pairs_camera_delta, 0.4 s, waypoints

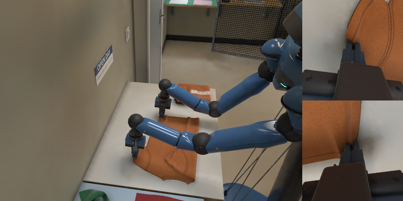R 66 93 1626, -7 81 58, -98 -15 10, 5. L -82 280 1346, -5 81 58, 98 14 -11, 5. Base. Camera 1023, 0 -82 -57

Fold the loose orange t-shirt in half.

R: position x=+7 y=-10 z=-8 rotation rx=+1.4 ry=-4.4 rz=+6.3 grip=+1 | L: position x=+16 y=-23 z=-21 rotation rx=+1.5 ry=-4.5 rz=+6.4 grip=+1 | base forward=+0 left=+0 turn_left=+0.0
